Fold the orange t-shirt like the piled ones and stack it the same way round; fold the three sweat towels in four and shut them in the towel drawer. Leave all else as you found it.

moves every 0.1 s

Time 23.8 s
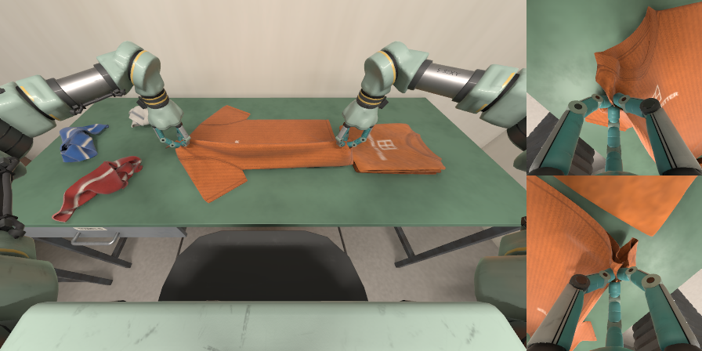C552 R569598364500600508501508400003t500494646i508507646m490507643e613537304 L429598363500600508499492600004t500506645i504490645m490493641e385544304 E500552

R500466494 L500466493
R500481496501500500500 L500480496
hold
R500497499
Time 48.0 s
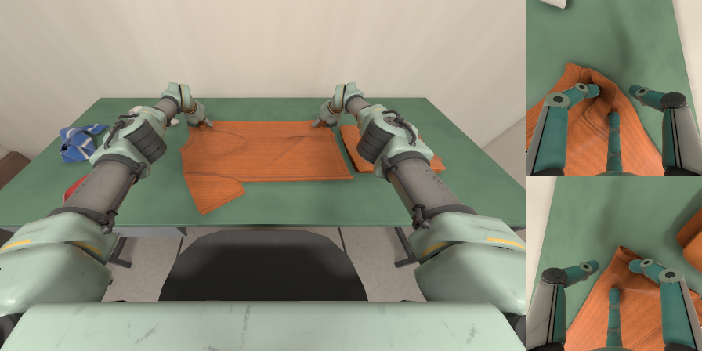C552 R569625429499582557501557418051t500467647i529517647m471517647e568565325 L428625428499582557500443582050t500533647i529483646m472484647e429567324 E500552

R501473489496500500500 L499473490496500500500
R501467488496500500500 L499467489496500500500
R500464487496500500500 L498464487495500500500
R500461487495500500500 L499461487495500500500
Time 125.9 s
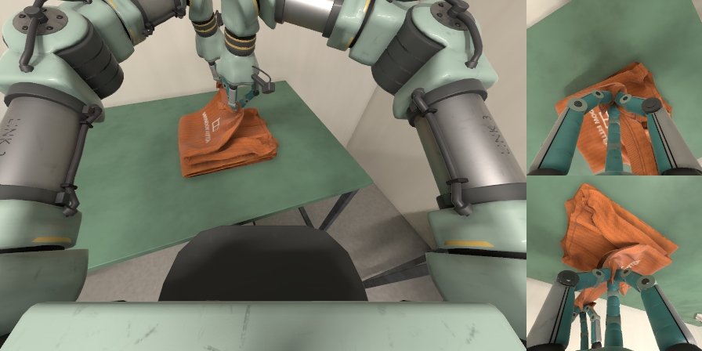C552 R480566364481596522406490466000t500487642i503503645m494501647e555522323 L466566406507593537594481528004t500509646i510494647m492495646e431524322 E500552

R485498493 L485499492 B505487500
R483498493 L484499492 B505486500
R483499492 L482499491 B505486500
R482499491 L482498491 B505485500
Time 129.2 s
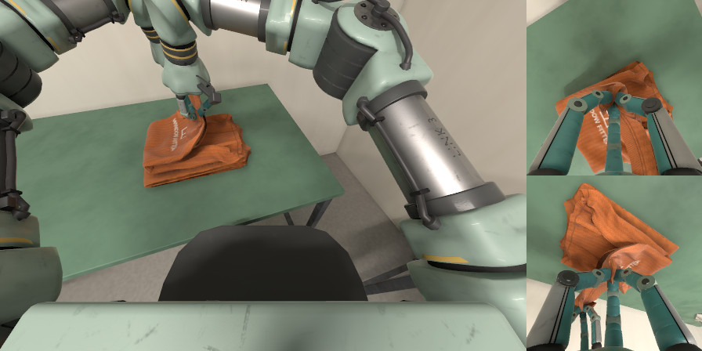C552 R455567355481596522406490466000t500487642i503503645m494501647e532522320 L440567397507593536594482529004t500509646i510494647m492495646e405524313 E500552

R518520505498500499500 L519519507496500502500
R519523506498500499500 L520522507496500502500
R520523506498500499500 L520522507497500502500
R519524505498500499500 L519523507497499502500
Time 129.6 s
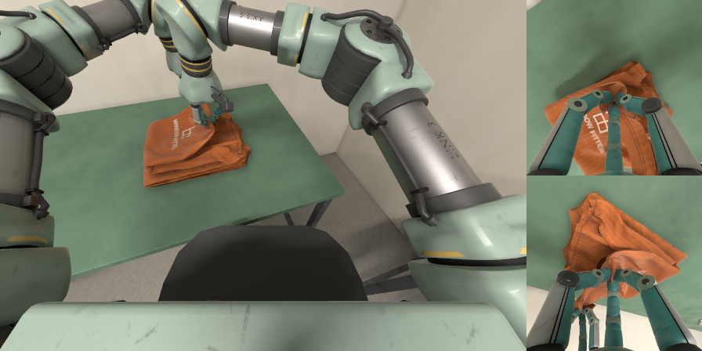C552 R460575357483596520406490467000t500487642i503503645m494501647e537527322 L445575399505595532594485529004t500509646i510494647m492495646e412527317 E500552

R518523504498500499500 L518522506497499502500
R516523503498500500500 L516523505
R514522503498500500500 L514523504498500501500
R513523503498500500500 L512523504498500501500
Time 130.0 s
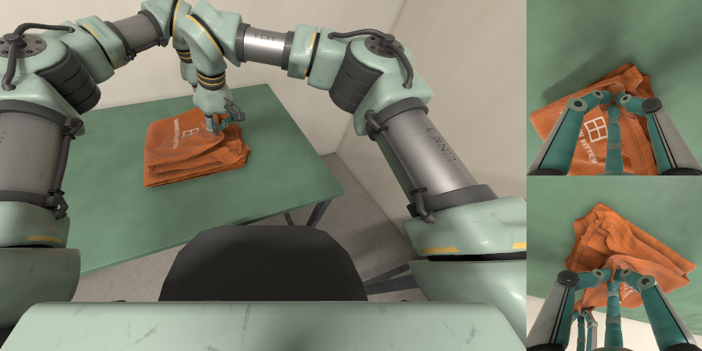C552 R465583358483597517406490467000t500487642i503503645m494501647e541532325 L450583402503596529594488530004t500508646i510494647m492495646e418531320 E500552

R511523503 L512523504
R512523503499500499500 L511523503499500501500
R511523502499500499500 L511523503499500501500
R510521502 L510521502498500501500
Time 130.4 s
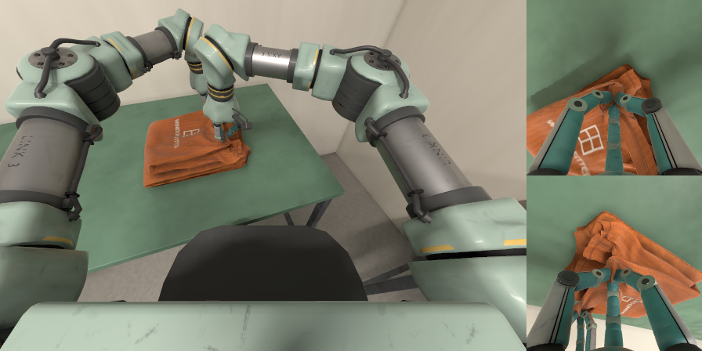C552 R469591360484597516406490467000t500487642i503503645m494501647e544537326 L454591403502596527595489531004t500508646i510494647m492495646e423535323 E500552

R509519501498500500500 L508519502
R508516501 L508515501498500501500
R506513500 L506512500
R504508500 L504507499499500501500
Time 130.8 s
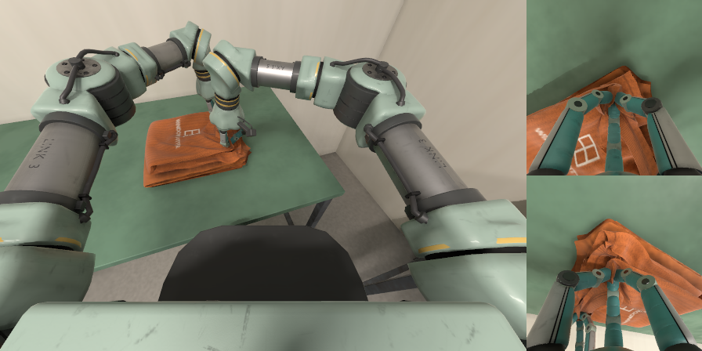C552 R471597360484598514406489467000t500487642i503503645m494501647e546541327 L456597404501597524595491531004t500508646i510494647m492495646e427539324 E500552

hold
L501500498
hold
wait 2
L501499499
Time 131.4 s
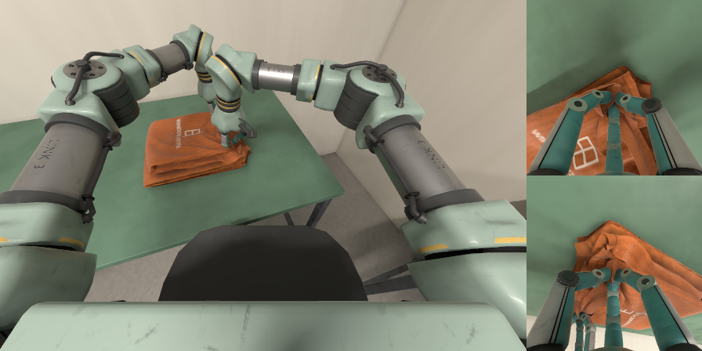C552 R471598361484598514406489467000t500487642i503503645m494501647e546542327 L457598404501597524595492531004t500508646i510494647m492495646e428539325 E500552

L502499499
hold
hold
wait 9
R502501497499500499500 L501501498
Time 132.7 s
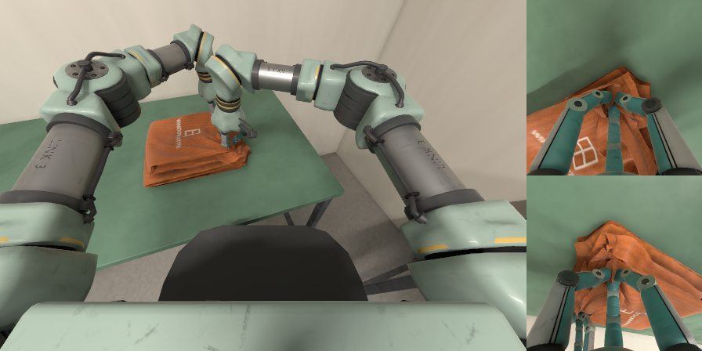C552 R471598361484598514406489467000t500487642i503503645m494501647e546542327 L457598405501597524595492531004t500508646i510494647m492495646e429539325 E500552

R502502496 L501503498
R502504496 L501505498
R502504496499500499500t500523486i466480464m538480460 L500505498i463522463
Rt500515492i476486477m528486474 Lt500480485i472516476m526516477
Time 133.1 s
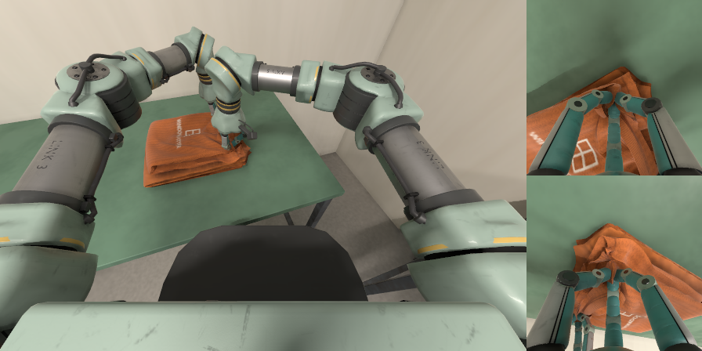C552 R472599360485598513406490467000t500487642i503503645m494501647e546542327 L457599405501597524595492531004t500508646i510494647m492495646e429540325 E500552

R502501497t500498500i500499494m504500492 Lt500501496i495503493m504502494
Rt500486504i519510501m484511499 L501500499t500517500i512493499m486492500
Rt500483505i522511502m481513500 Lt500519502i515491501m483490502
Rt500486504i521511503m479514502 Lt500518502i516490502m482489503
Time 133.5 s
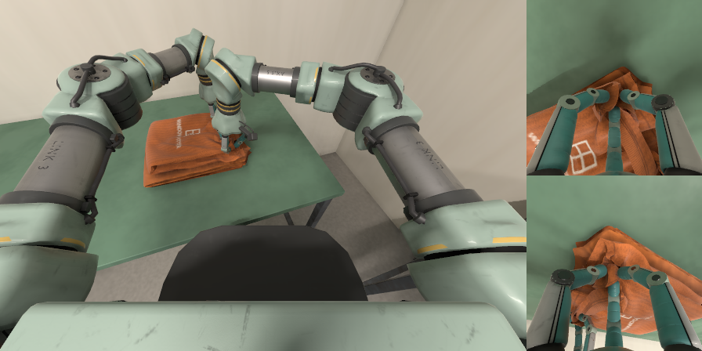C552 R472600359486598513406490467025t500476645i517510645m484509645e546542327 L457600405501597524595492531026t500523646i518490645m483490645e429541325 E500552

Rt500496501i509505501m485510500 Lt500506501i508495502m486492502
Ri502501500m490506500 Li502499500m490494501
Rt500502499i498499500m497502500 Li498501499m497498500
Rt500509497i489494496m512493497 Lt500493497i490506496m511506497
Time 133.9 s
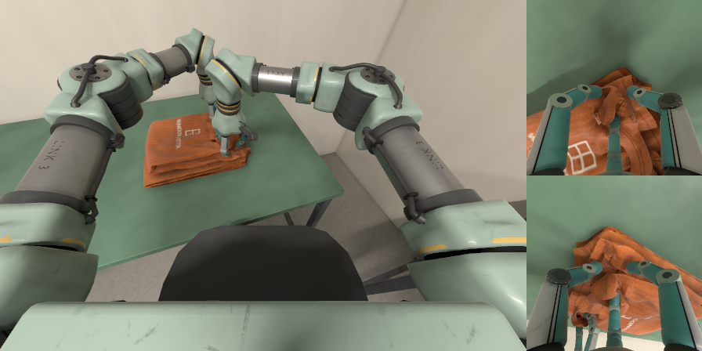C552 R472600359486598513406490467045t500472646i525514646m470518646e546542327 L457600405501597524595492531044t500529647i525486646m473484646e429541325 E500552

R502498499t500518493i478488490m525485491 L501499498t500486495i482510493m520512493
Rt500524489i472484483m532481483 L502499499t500484493i481511490m522513490
R503498499t500515493i483490490m520488490 Lt500491497i489506495m513507495
R503499499t500503500i496498500m506497499 L503498500t500499501i499501501m502501501
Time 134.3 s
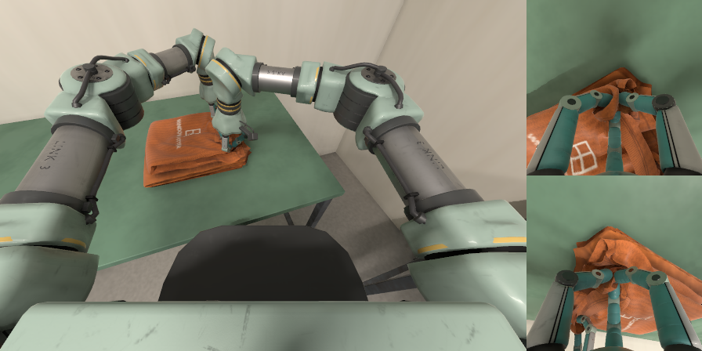C552 R472600359486598513406490467005t500488640i507504638m490505639e547542327 L457600405501597524595492531007t500514641i509496639m491496640e430541325 E500552

R504499499t500500502i501500503m501500502 L503498500t500503503i503498504m498498503
R504499499t500498503i502502504m499501503 L504499500t500503503i504497504m497497503
R505499499t500499502i502502503 L504499500m497498503
R505499500i502501502m499501502 L504499500t500501501i503498502m497498502
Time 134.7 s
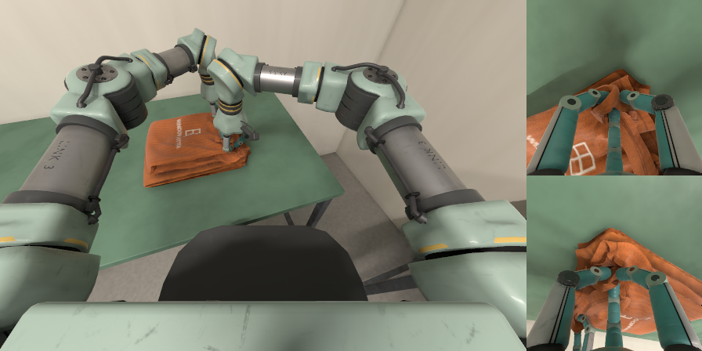C552 R473600359486598513406490467010t500486644i510506643m488506643e548542327 L458600406501597524595492531015t500518645i512493643m488493643e431541325 E500552

R505499500t500500501i502501502m499502502 L504498500t500501501i502498502m498499502
R505498500t500499501i502501502m498502502 L504498499t500501501i502499502
R505498500i502501501 L505498499t500501501i502499501m498499501
R506498500t500499501i502501501m498501501 L506499499501500500500
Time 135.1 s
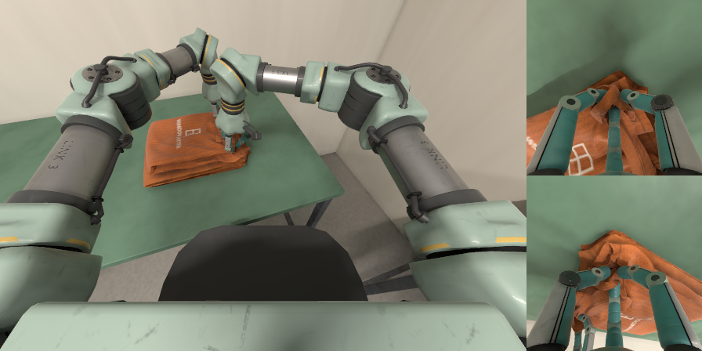C552 R475600360486598513406490467014t500485645i512507645m486508645e549542327 L459600406501597524595492531019t500519646i515491645m486492645e433541326 E500552

R507499501 L507499500502500500500m499499501
R510499502 L509499501503500499500
R512499502 L511498501503500499500
R513499503 L512498501503500499500
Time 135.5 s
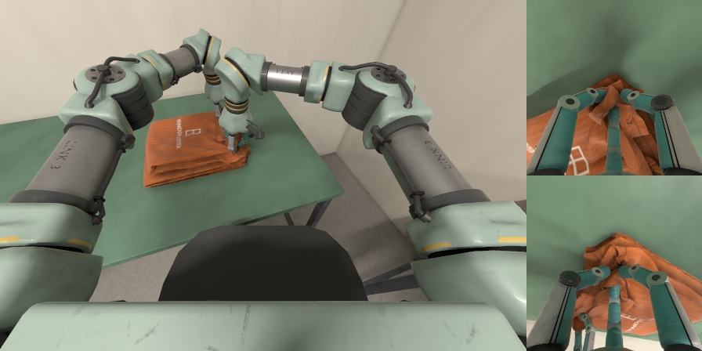C552 R477600361486598513406490467016t500484646i513508646m485509645e551542327 L462600407501596526595490531021t500519646i515491646m485491646e434542326 E500552

R512499503i501501500 L513499501503500499500i501500501
R511499502m499500501 L511499501503500499500
R509499501 L509499500503500499500
Rt500494501i504502501m497502501 L506499499503500499500
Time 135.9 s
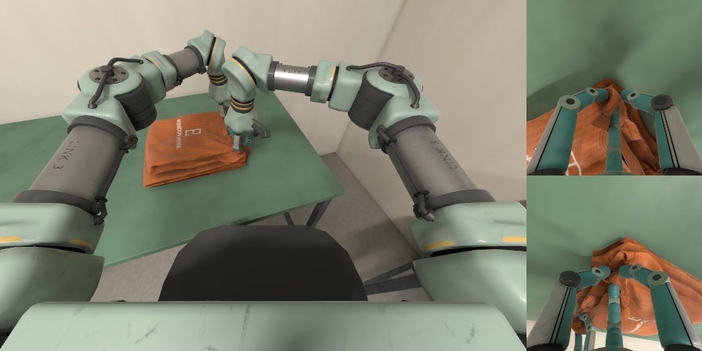C552 R481600362485598513406490467018t500484646i514509646m484509646e554542327 L465600408502596529595488530022t500519646i517491646m485491646e435542326 E500552

R503498500t500488500i510505501m492505500
Rt500489500i509505501 Li499500500
hold
hold
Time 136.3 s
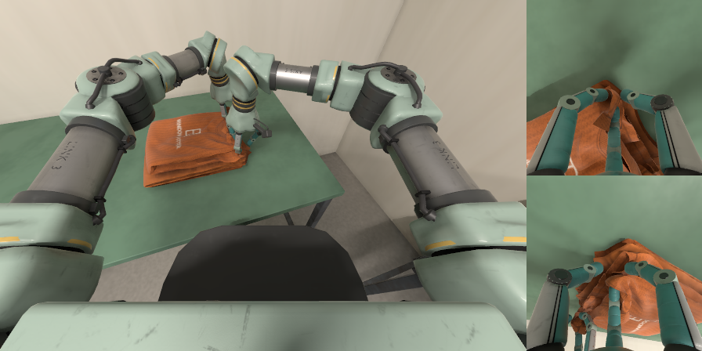C552 R481600362486598513406490467038t500472646i523513647m477513646e555542327 L466600409503595531594487530022t500519646i516490647m485491646e434542326 E500552

L500498498
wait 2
L499497498
R500499499
hold
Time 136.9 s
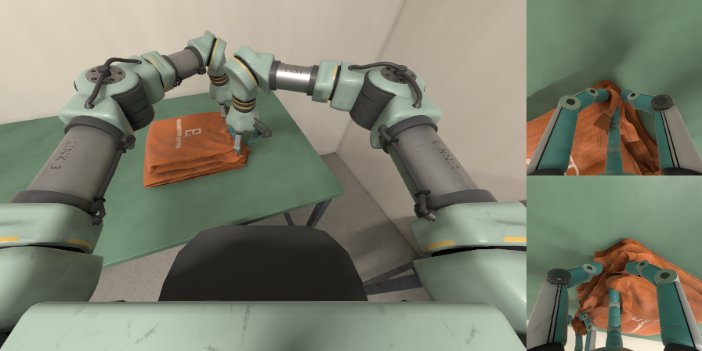C552 R481600362486598513406490467039t500472646i524514647m476514646e555542327 L466600409503595531594487530021t500519646i516490647m485491646e434542326 E500552

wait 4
Rt500499500i501501500m499501500
R501498498t500495500i505503500m495503500 L501498498t500502500i502499500m498499500
R501497499 Lt500508501i507496500m492496501
R502496499 L502497498t500514500i513493500m487493500
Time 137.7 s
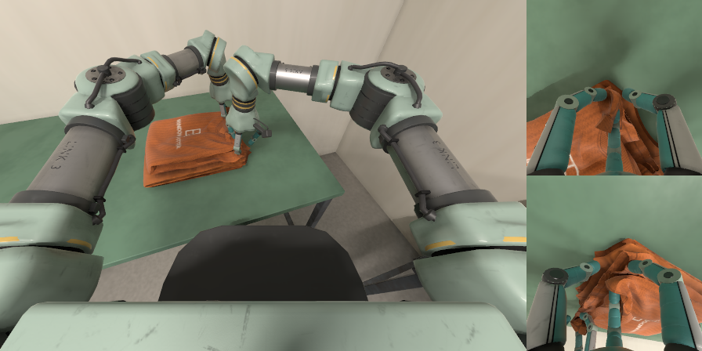C552 R481599362486598513406490467048t500468646i528516647m472516646e555542327 L466600409503595531594487530031t500525647i520488647m481489647e434542326 E500552

R503496500 L503496498t500513500i513493500m487492500
R503496500 L503496499501500500500m490494500
R503496500 L504496499
R504495500 L504495499
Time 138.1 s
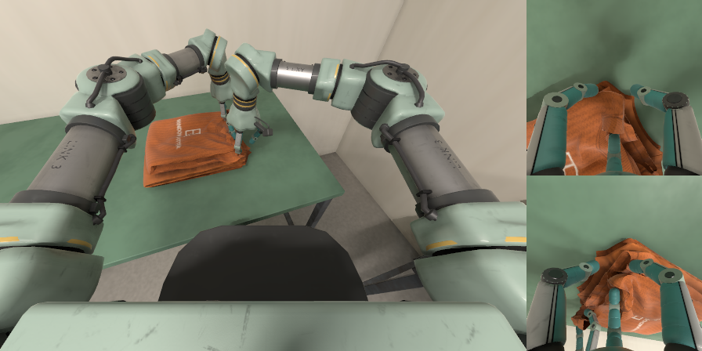C552 R482599363485598513406490467050t500467646i529517647m471517646e555541327 L467599409503595531594487530055t500535646i531482647m470482646e435541326 E500552

R504495500 L504495499
R505495500 L504495499
R505495500 L504495499501500500500m500501500
R505494500 L505494499502500499500
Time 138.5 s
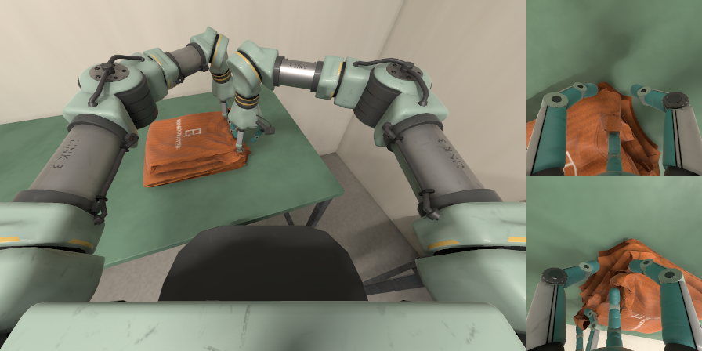C552 R483597363485598513406490467050t500467646i529517647m471517646e556541327 L468598409503595532594487530055t500535646i531482647m469482646e436541326 E500552

R506493500 L506493499
R507493501 L507492500502501499500
R509492501 L508492500502501499500
R509492502 L509491500502500499500
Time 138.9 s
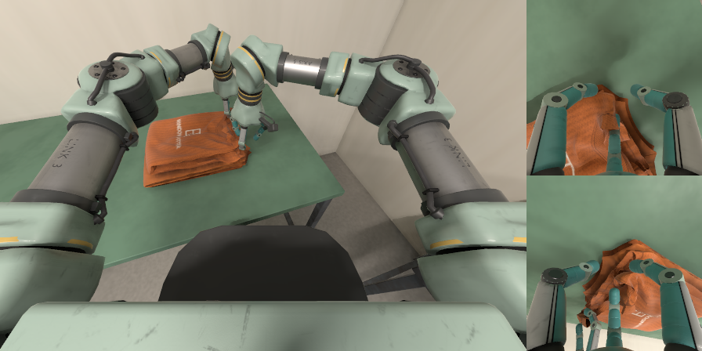C552 R486595364486598513406490467050t500467646i529517647m471517646e558539327 L470595410505594534594485529055t500535646i531482647m469483646e437540326 E500552

R509492502 L509492500502500499500
R508493501 L508492500503500499500
R507494501 L506494500m500499500
L503495499502500499500
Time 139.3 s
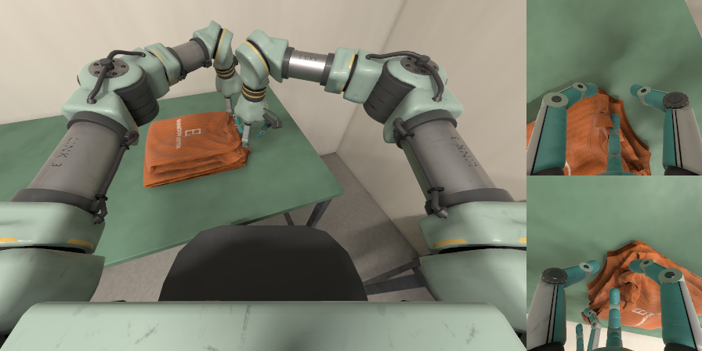C552 R488594365485598513406490467050t500467646i529517647m471517646e560538326 L473594411505593536594483529055t500535646i531482647m469482646e437539326 E500552

hold
hold
hold
L500499498
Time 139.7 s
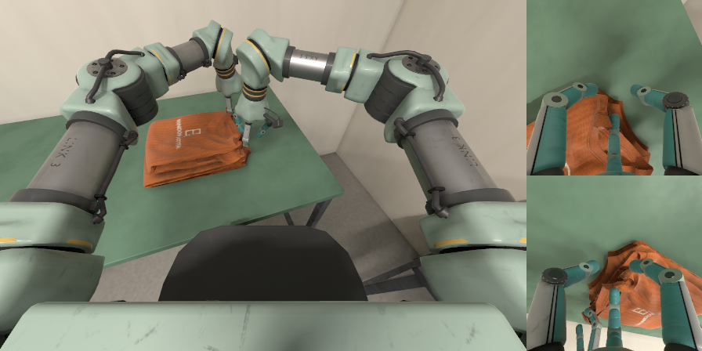C552 R488593365485598512406490467050t500467646i529517647m471517646e560538326 L473593411506593537594482529055t500535646i531482647m469482646e437539326 E500552

hold
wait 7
R501499499 L501498498
R504499500 L505498499502500500500
R508498501 L509498499503500499500
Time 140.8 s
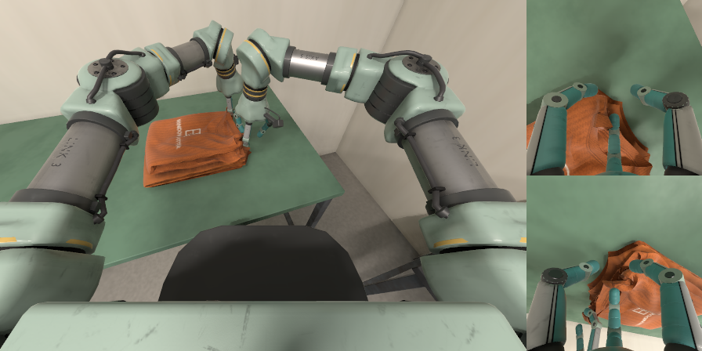C552 R489593365486598513406490467050t500467646i529517647m471517646e560538326 L474593411506592538594482529055t500535646i531482647m469482646e437539326 E500552

R512498502 L514499500504500499500
R515498502 L516499501505500498500
R517497503 L517499501505501498500
R517497503 L515498500505501498500
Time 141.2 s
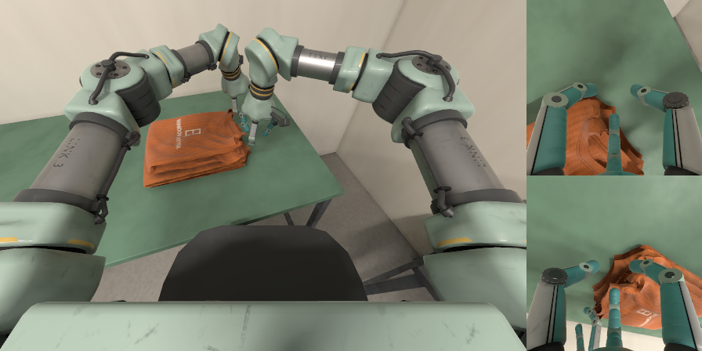C552 R493593366485598513406490467050t500467646i529517647m471517646e564538326 L478593412508590542594479527055t500535646i531482647m469482646e438540326 E500552

R516493501 L511495498
R516489500 L507491497
R516482497 L505483495
R516477496 L505477493500500500500
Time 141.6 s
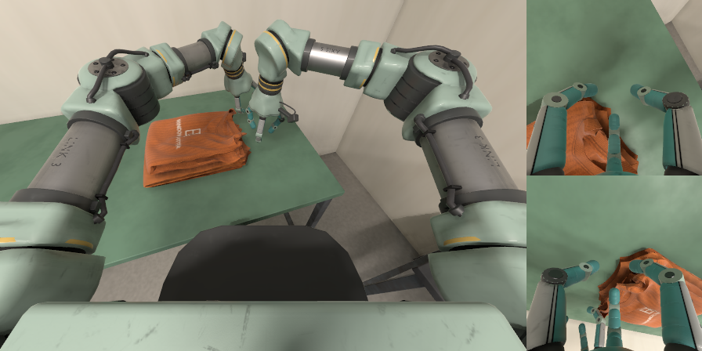C552 R499590366485598513406490467050t500467646i529517647m471517646e568536325 L481590412509589544594478526055t500535646i531482647m469482646e438539326 E500552

R517473494 L505472492499500500500
R516471493 L504470491
R516473492 L504471491
R515477492 L503474491499499500500
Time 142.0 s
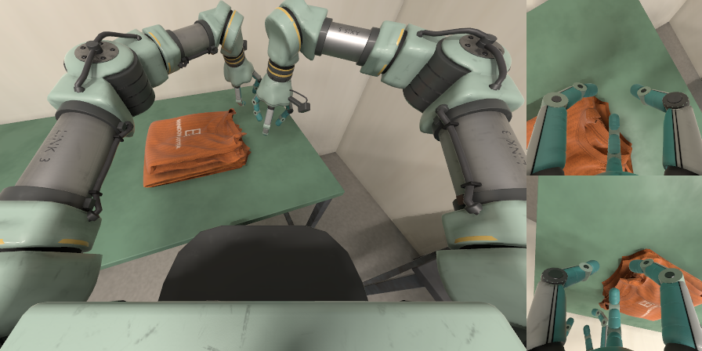C552 R504581365485598513406490467050t500467646i529517647m471517646e573531323 L482581410509590543594478527055t500535646i531482647m469482646e438533325 E500552

R514482492500497499500 L500478490498496500500
R513486492500494498500 L497481489497493499500
R512489492500491498500 L491484486497491499500
R512491492500490497500 L485484484496490498500
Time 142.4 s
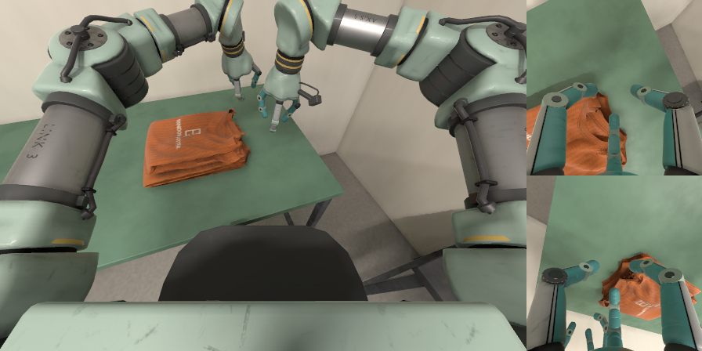C552 R508577362486598512408492461050t500467646i529517647m471517646e577527321 L481575406506591541591478534055t500535646i531482647m469482646e438529324 E500552

R512491491500489497500 L479485481496490498500
R512492490500489497500 L473485479496490498500
R513492490500490497500 L468486476496490498500
R513492490501490498500 L463487475496490498500
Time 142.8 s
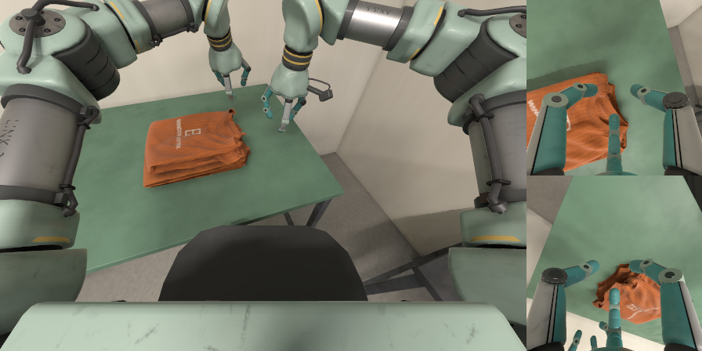C552 R512575360488599510413495450050t500467646i529517647m471517646e580525320 L472571400504592538586478545055t500535646i531482647m469482646e429524322 E500552

R512492489501490498500 L459486473496490498500
R512493489500490497500 L456487472496489498500
R512494489500489497500 L453487471496489499500
R512494489500489497500 L451488470496490499500
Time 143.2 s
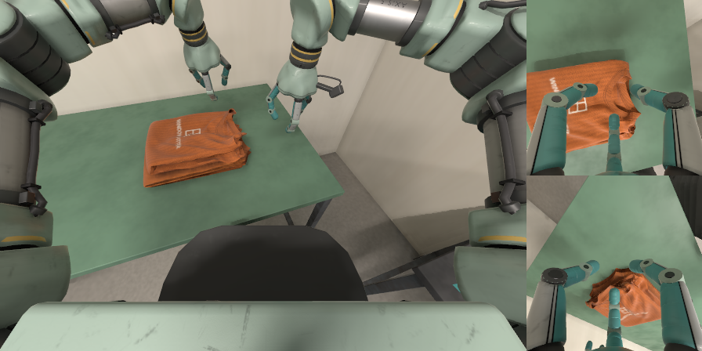C552 R516573356490599510420497440050t500467646i529517647m471517646e584522318 L458567391502594535580478556055t500535646i531482647m469482646e415520316 E500552

R512494489500489497500 L449488469496490499500
R511494489500490497500 L448489469495490498500
R511494490500490498500 L447489469495490498500
R510494490501490498500 L447489470495489498500e463500476
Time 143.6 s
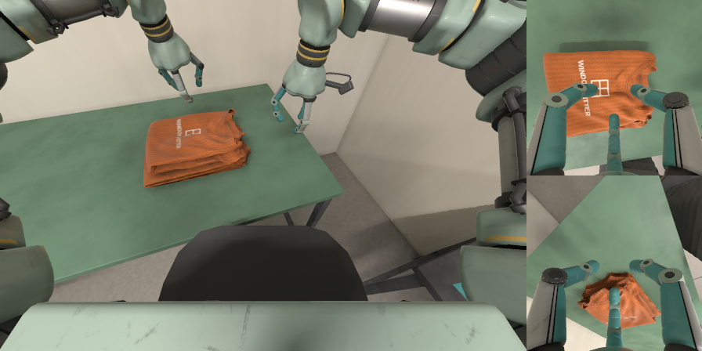C552 R520571353491599509428500431050t500467646i529517647m471517646e587520316 L441564381500595530572479566055t500535646i531482647m469482646e401518308 E500552

R511495490501490498500 L448490470496489498500
R510495490500489497500 L450490471496490499500
R510496491500489497500 L451491472496490499500
R509496491500489497500 L453492473496490499500
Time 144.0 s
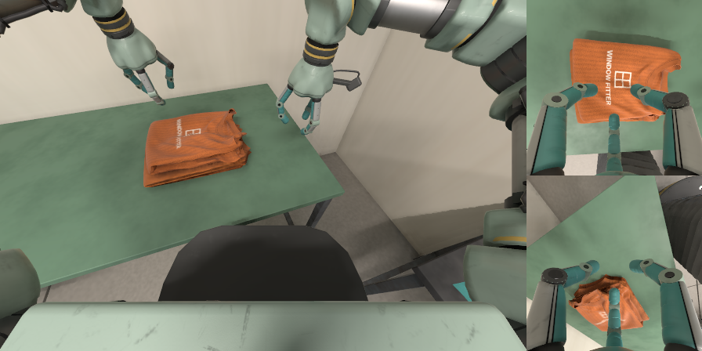C552 R523570351493599508437502423050t500467646i529517647m471517646e590519314 L424561372498597526564481575055t500535646i531482647m469482646e389517299 E500552

R509496492501490497500 L456492475496489498500
R508496492500490497500 L460492477496490498500
R507496493500490498500 L464493479496490498500
R506497494500489498500 L469493482496490499500
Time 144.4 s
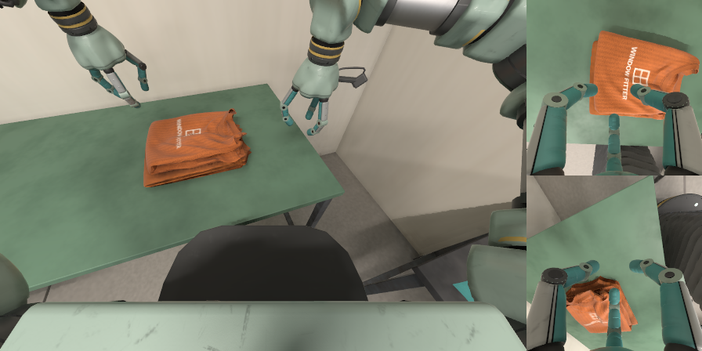C552 R526569349495600508446504416050t500467646i529517647m471517646e591517313 L411559365498598522554483582055t500535646i531482647m469482646e381517292 E500552

R506497494501489498500 L474494485496489499500
R505497495501490497500 L480495487496490499500
R504498496500493498500 L488496491497493499500
L494497495
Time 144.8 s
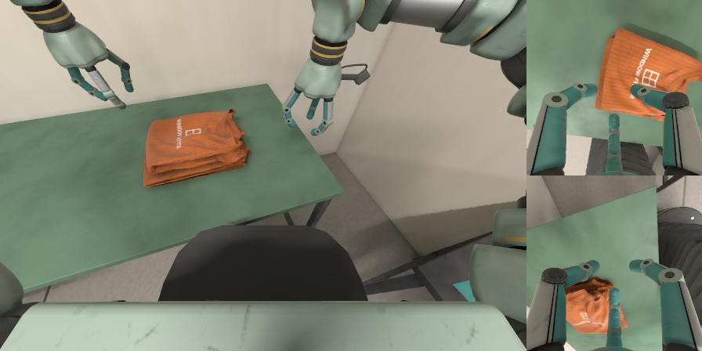C552 R527568347497600508455506411050t500467646i529517647m471517646e592516312 L404558361498598518545485588055t500535646i531482647m469482646e379517288 E500552

hold
hold
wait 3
L502498499
hold
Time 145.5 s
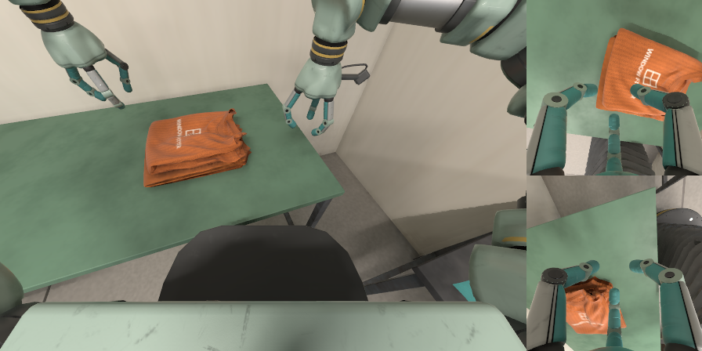C552 R527568347497600508456506411050t500467646i529517647m471517646e592516312 L404558361497598517545486588055t500535646i531482647m469482646e379517288 E500552

hold
hold
hold
Rt500508500i492495500m507496500 L508502504t500492500i493504500m507504500
Rt500511500i489494500m510494500 L515505509501500500500t500488500i490506500m510506500
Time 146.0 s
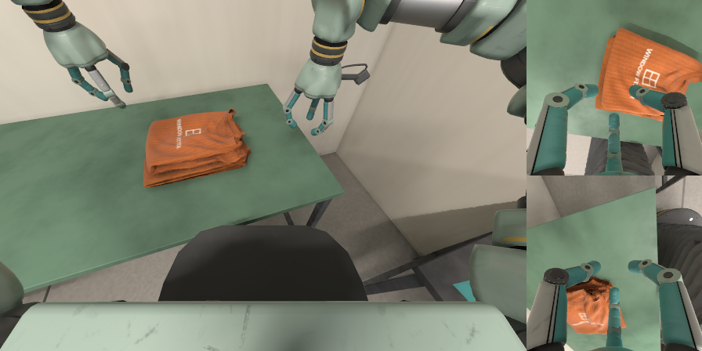C552 R527568347497600508456506411042t500471646i525515647m475515646e592516312 L405559362498598517545486588048t500531646i528484647m472484647e379517288 E500552

Rt500512500i489494500m510494500 L523508515502500499500t500488500i490506500m510506500
Rt500503499i495497498m504498499 L528509518t500490500i490506500m510506500
Rt500513495i483490491m516490492 L532509520502500499500t500493497i490506496m510506496
Rt500502500i498499500m502498500 L534511522502500499500t500498500i498501500m502501500
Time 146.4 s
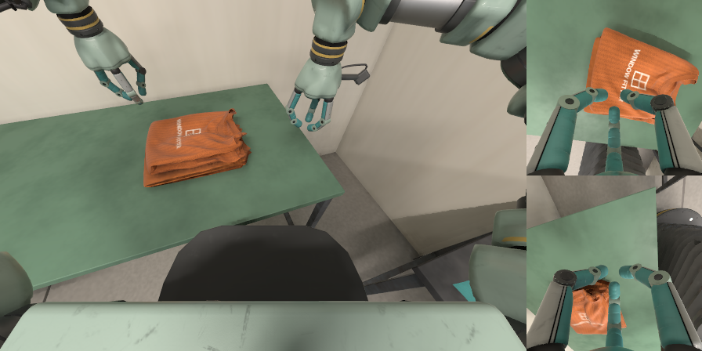C552 R527569347497600508456506411012t500484644i511506643m488507643e592516312 L414562368498598519545484588020t500518645i515491645m485491645e383518294 E500552

Rt500511496i487492494m513492494 L537512524502500499500t500495498i494504497m506503497
Rt500497503i505503504m496503504 L539513525502500499500t500485494i482511490m518510490
Rt500505498i494496497m507496497 L541514527502500499500t500499500i498501500m502501500
Rt500495503i508504504m494504504 L542514528503500499500t500493497i490505495m510506495
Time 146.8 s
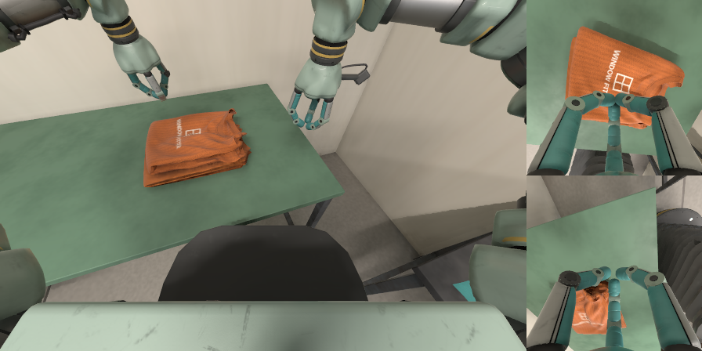C552 R527569347497600508456506411006t500487644i509505643m491505643e592516312 L426567377499598521544482588004t500512643i508496642m492495642e391520303 E500552

L542515528t500508504i509494505m491495505
L542516528503500499500
L541516527m492495505
L540516527503500499500
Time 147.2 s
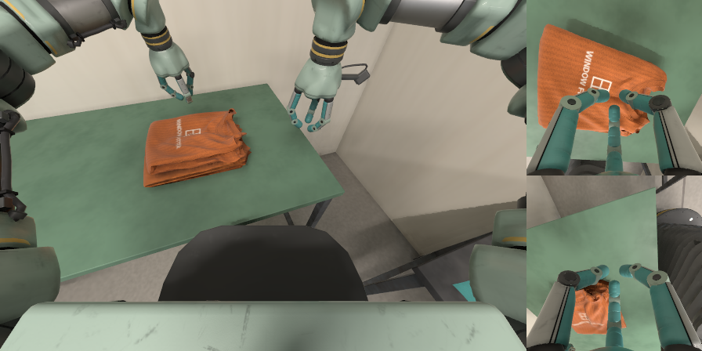C552 R527569347497600508456506411019t500482647i515508646m485509646e592516312 L440572387500597523544479587019t500517646i515491646m485491646e402523311 E500552

L539516526m499499501
Rm499500500 L537517524502500499500
L535517523503500498500
L532518521
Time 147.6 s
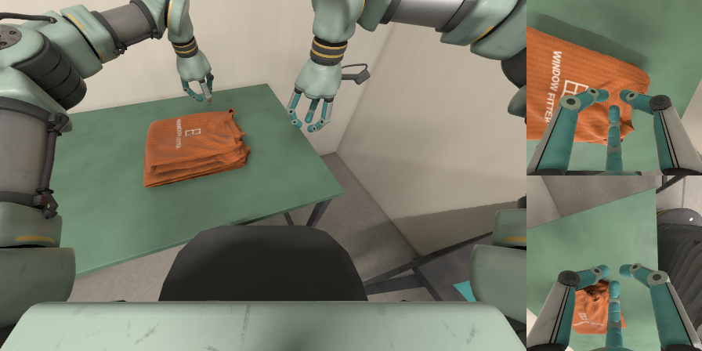C552 R527569347497600508456506411019t500482647i516509646m485509647e592516312 L451578395502597525544477587020t500518646i516491646m485491647e414527318 E500552

L528517519503500499500
L525517516502500499500
L521517514
L518518512502500499500
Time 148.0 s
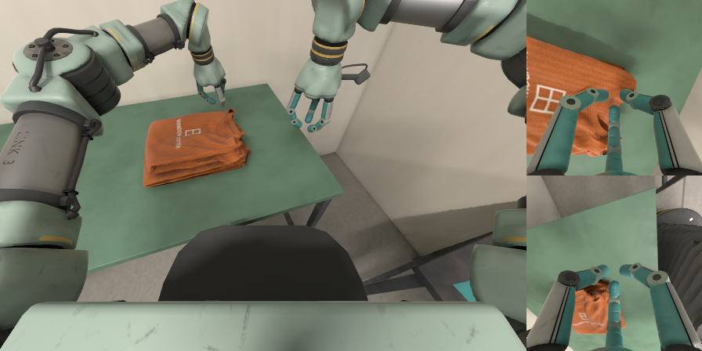C552 R527569347497600508456506411019t500482647i516509646m484509647e592516312 L459584401503596526543475587020t500518646i516491646m485491647e424532323 E500552

L515519510
L513520509502500500500
L512519507
L511519506
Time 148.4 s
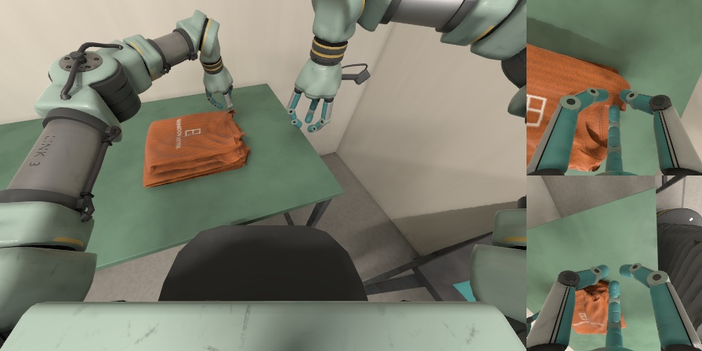C552 R527569347497600508456506411019t500482647i516509646m484509647e592516311 L464591405503596528543474586020t500518646i516491646m485491647e430536325 E500552

L511518504502500500500
L510518502
L509517501
L509517501
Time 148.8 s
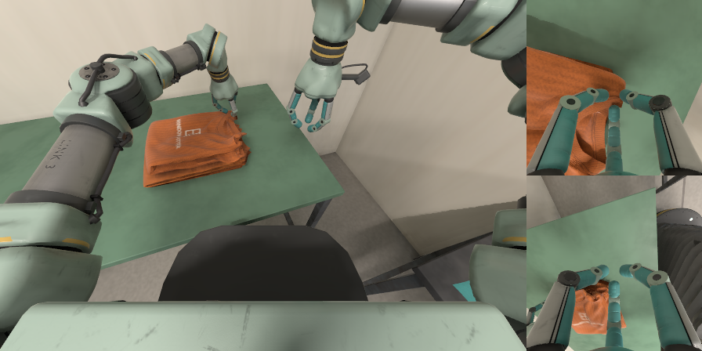C552 R527569347497600508456506411019t500482647i516509646m484509647e592516311 L467597406503596529543473586020t500518646i516491646m485491647e433541326 E500552

L508516501
L507514501501500500500
L506511500
L504508499
